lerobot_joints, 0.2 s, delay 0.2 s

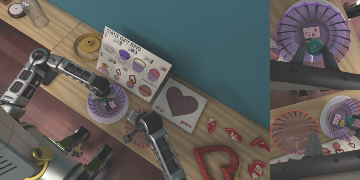R joints 104 62 -81 119 -65 92 -119, 355 -191 1033, 0 26 -97, -2 97 26, 0. L joints 92 17 -88 101 -88 93 -55, 390 9 924, 0 1 -100, -66 75 1, 40. Torso joints 357. Base. Camera 242 -219 1741, 33 15 -93, 56 -83 6
{"right_j1.pos": 104.3, "right_j2.pos": 61.7, "right_j3.pos": -80.9, "right_j4.pos": 119.1, "right_j5.pos": -65.4, "right_j6.pos": 92.4, "right_j7.pos": -119.5, "right_grip.pos": 0, "left_j1.pos": 91.6, "left_j2.pos": 17.4, "left_j3.pos": -87.6, "left_j4.pos": 101.1, "left_j5.pos": -87.8, "left_j6.pos": 92.9, "left_j7.pos": -54.8, "left_grip.pos": 36, "t1.pos": 356.7, "forward.pos": 0.0, "left.pos": 0.0, "turn_left.pos": 0.0}

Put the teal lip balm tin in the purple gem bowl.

{"right_j1.pos": 104.3, "right_j2.pos": 61.8, "right_j3.pos": -80.9, "right_j4.pos": 119.1, "right_j5.pos": -65.4, "right_j6.pos": 92.3, "right_j7.pos": -119.5, "right_grip.pos": 0, "left_j1.pos": 85.4, "left_j2.pos": 14.7, "left_j3.pos": -92.5, "left_j4.pos": 99.0, "left_j5.pos": -94.8, "left_j6.pos": 86.9, "left_j7.pos": -54.2, "left_grip.pos": 34, "t1.pos": 356.8, "forward.pos": 0.0, "left.pos": 0.0, "turn_left.pos": 0.0}
